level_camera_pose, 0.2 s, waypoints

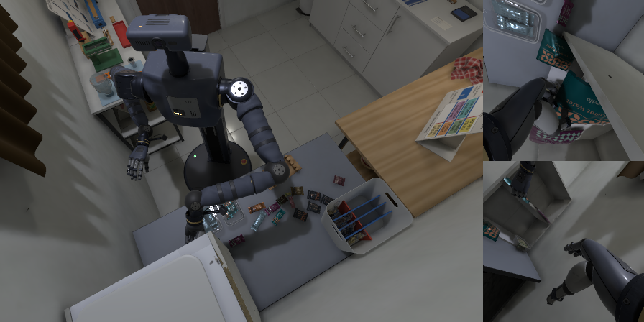R -516 1114 437, -7 62 -78, 4 -78 -62, 96, tips 15 -12 123, 21 106 124, 4 106 125, -13 107 122, -28 104 102. L -194 977 51, -6 15 -99, 8 -98 -16, 3, tips 18 -34 107, 18 -60 108, 6 -43 74, -10 -40 66, -21 -39 59. Base. Camera 1274, -3 91 41, 100 3 0
R371779359493562422504422438096t500500500i500500500m500500500r500500500l500500500 L451744263494515401508402484003t500500500i500500500m500500500r500500500l500500500 B500500500

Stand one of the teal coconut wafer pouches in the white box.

R371779359494562421504421438096 L451744263494515401508402484000t500494500i500499500l501500500
